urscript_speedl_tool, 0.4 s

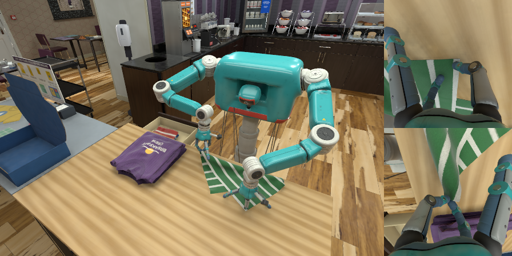R 43 694 841, -4 99 -11, -97 -6 -22, 0, tips 0 -4 121, 96 0 108, 0 9 122, -95 0 110. L 222 776 567, 0 100 1, -29 1 -96, 27, tips 0 20 123, 95 0 109, 0 -20 123, -96 0 108. Base. Camera 1590, -1 55 84, 100 2 0

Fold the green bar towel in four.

speedl(in_tool([0.000, 0.000, 0.000, 0.00, 0.00, 0.00]), a=5) # right
rq_move(255) # right
set_thumb([0.000, 0.000, 0.000]) # right
set_index([0.000, 0.000, 0.000]) # right
set_middle([0.000, 0.000, 0.000]) # right
set_ring([0.000, 0.000, 0.000]) # right
speedl(in_tool([0.000, 0.000, 0.012, 0.00, 0.00, 0.00]), a=5) # left
rq_move(204) # left
set_thumb([0.000, -0.002, 0.001]) # left
set_index([0.000, 0.000, 0.000]) # left
set_middle([0.000, 0.005, -0.001]) # left
set_ring([0.000, 0.000, 0.000]) # left
set_base([0.000, 0.000, 0.000])
